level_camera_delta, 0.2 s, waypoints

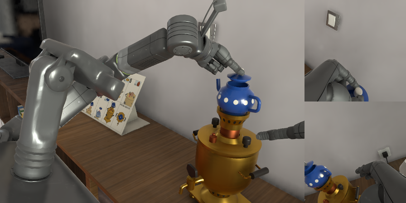R 267 247 452, -37 48 80, 92 7 38, 96, tips 15 -12 123, 21 106 124, 4 106 125, -13 107 122, -28 104 102. L 240 194 703, 82 57 -2, -2 -1 -100, 5, tips 15 -31 124, 16 -58 126, 7 -45 63, -10 -43 56, -22 -42 51. Camera 652, 1 39 92, 100 -4 0

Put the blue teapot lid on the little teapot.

R500500501500500500500 L500504498500500501495t501485495i502514495m500500500r500500500l501501501
